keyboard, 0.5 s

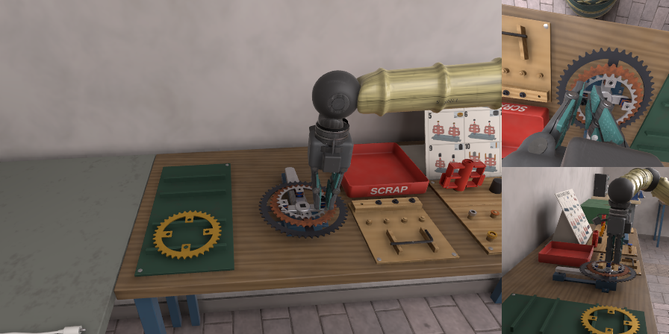R 149 464 593, 0 100 0, -100 0 8, 15. Camera 558, -1 55 84, 100 2 0

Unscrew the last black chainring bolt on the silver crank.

> a11 w8 e55
